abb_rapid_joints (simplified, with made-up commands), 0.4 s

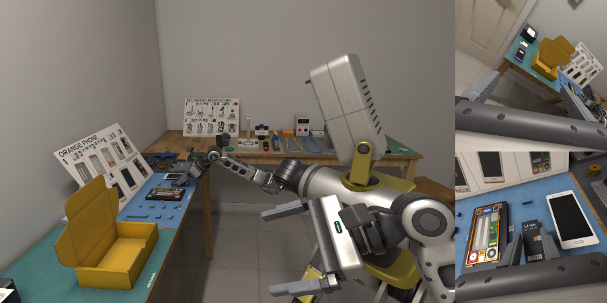R joints -42 40 81 110 -125 72 6, 215 -699 808, 56 -53 -63, -68 -73 0, 33. L joints 70 27 -25 124 -111 88 52, 427 41 1034, 56 -71 -42, -57 -70 43, 110. Torso joints 205. Camera 686 258 1322, -58 -74 -34, -78 62 -2
T_ROB_R: MoveAbsJ [-42.2,39.7,80.7,109.6,-125.2,71.6,6.2], v10, fine, tool0;
T_ROB_R: g_MoveTo 33.0;
T_ROB_L: MoveAbsJ [69.8,27.4,-25.5,124.3,-110.5,88.0,52.1], v10, fine, tool0;
T_ROB_L: g_MoveTo 110.0;
Set_torso [205.1];

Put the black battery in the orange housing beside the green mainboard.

T_ROB_R: MoveAbsJ [-41.4,44.1,79.2,111.8,-127.2,74.7,12.4], v100, fine, tool0;
T_ROB_R: g_MoveTo 30.3;
